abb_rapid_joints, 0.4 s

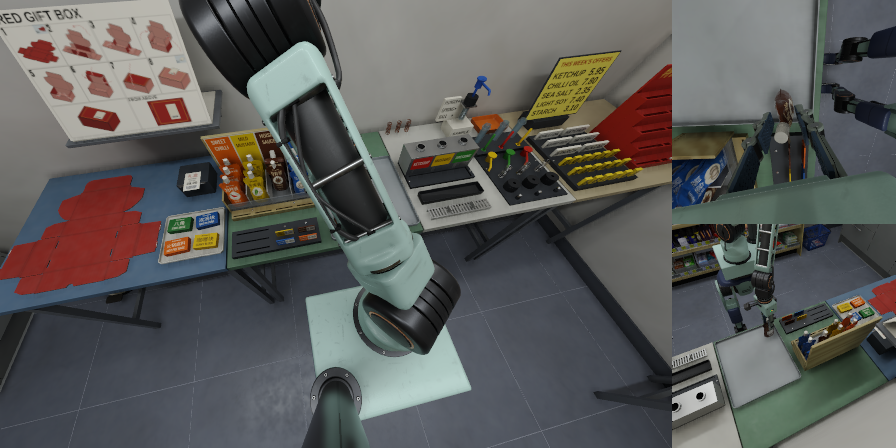R joints -38 39 -41 127 -128 -32 33, 406 13 109, 0 0 -100, -97 -23 0, 40. Torso joints 438. Base. Camera -14 121 757, 49 -10 -87, -20 -98 0
MoveAbsJ [-38.0,39.4,-41.3,127.2,-128.1,-32.0,33.4], vmax, fine, tool0;
g_MoveTo 39.9;
Set_torso [438.1];
Set_base [0.0,0.0,0.0];

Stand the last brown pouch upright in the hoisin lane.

MoveAbsJ [-37.4,39.7,-40.7,127.3,-127.2,-31.5,32.6], vmax, fine, tool0;
Set_base [0.0,0.1,0.0];
